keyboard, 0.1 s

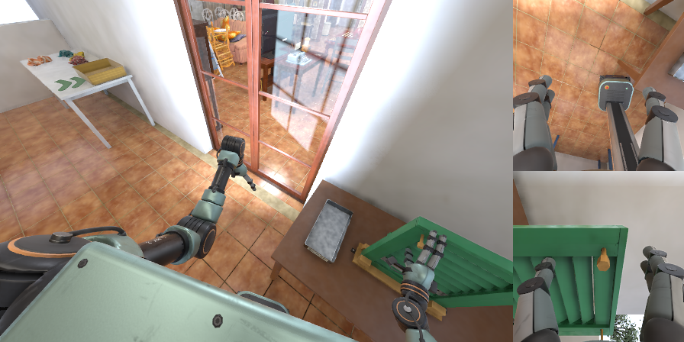R 553 600 177, 62 0 78, -4 -100 3, 126, tips 0 -74 146, 12 71 147, -12 72 147. L -84 648 463, 0 100 0, 96 0 -29, 126, tips 0 75 145, 12 -74 147, -12 -74 147. Base. Head 17 50. Camera 980, 0 77 64, 100 0 0

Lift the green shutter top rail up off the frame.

R> a2 s2 x7 thumb 0 7 0 index 0 -7 0 middle 0 -7 0
